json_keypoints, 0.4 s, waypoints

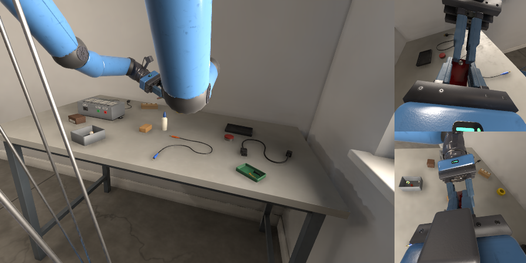R 621 117 234, 22 87 -44, 94 -7 33, 12. L 634 116 200, 6 -93 -37, -94 7 -34, 38. Base. Camera -119 -370 401, 85 38 -38, 44 -89 10
{"right": {"points": [594.8, 12.1, 286.3, 606.3, 118.0, 228.8, 636.2, 115.7, 239.2]}, "left": {"points": [625.9, 227.5, 244.7, 606.5, 118.6, 189.9, 660.8, 114.4, 209.6]}, "base": [0.0, 0.0, 0.000]}

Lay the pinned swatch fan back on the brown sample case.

{"right": {"points": [593.3, 15.7, 291.3, 605.3, 121.0, 233.0, 635.2, 118.8, 243.7]}, "left": {"points": [626.5, 227.6, 245.0, 611.8, 118.3, 191.9, 656.8, 114.8, 208.3]}, "base": [0.0, -0.1, 0.000]}
